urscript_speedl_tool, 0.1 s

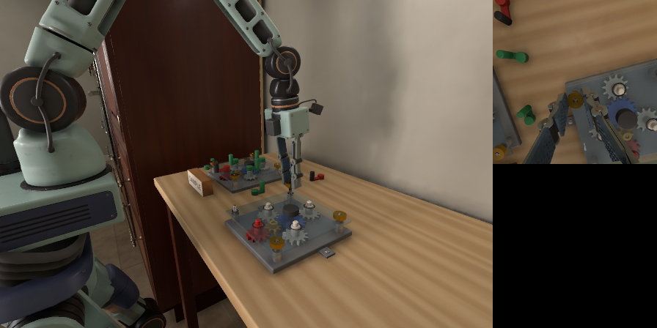R 106 251 609, 10 99 4, 51 -1 -86, 25. Base. Camera 332, -1 32 95, 100 4 0

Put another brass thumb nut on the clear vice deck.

speedl(in_tool([-0.003, 0.002, 0.022, 0.00, 0.00, 0.00]), a=5)
rq_move(225)
set_base([0.000, 0.000, 0.00])
